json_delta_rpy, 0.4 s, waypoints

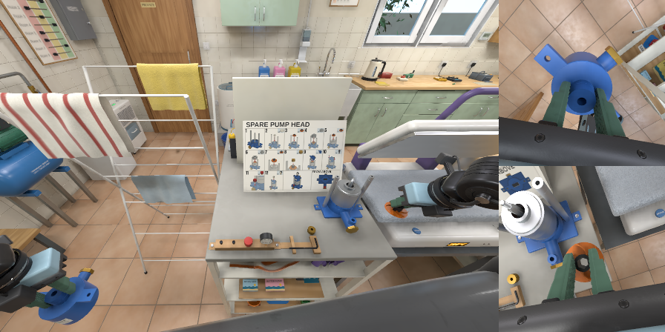R 341 -485 170, 45 -12 -89, -26 -96 -1, 19. L 272 394 103, 1 0 -100, 48 -88 0, 31. Base. Head -8 40. Camera 104 -12 566, 76 -11 -64, -15 -99 0

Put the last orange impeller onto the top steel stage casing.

{"right": {"position": {"x": 101.0, "y": 55.0, "z": 46.4}, "rotation": {"roll": -0.1, "pitch": -0.3, "yaw": 6.4}, "grip": 0.00}, "left": {"position": {"x": 58.7, "y": -138.7, "z": 12.2}, "rotation": {"roll": -0.4, "pitch": -0.2, "yaw": 0.0}, "grip": 0.00}, "base": {"forward": 0.0, "left": 0.2, "turn_left": 0.0}}
